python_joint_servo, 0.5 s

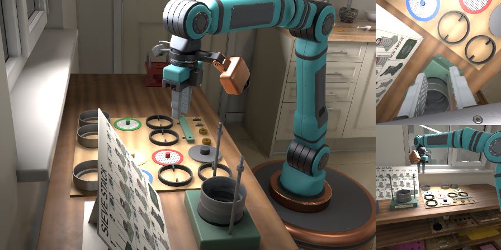R joints -22 15 74 0 91 -108, 754 277 247, -1 0 -100, -77 -63 0, 32. Camera 1098 1099 647, -37 -82 -44, -93 37 7
arm.servo_j([-0.379, 0.259, 1.300, 0.005, 1.583, -1.878])
arm.gripper.move(0.032)

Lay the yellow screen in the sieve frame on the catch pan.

arm.servo_j([-0.234, 0.265, 1.449, -0.003, 1.430, -2.044])
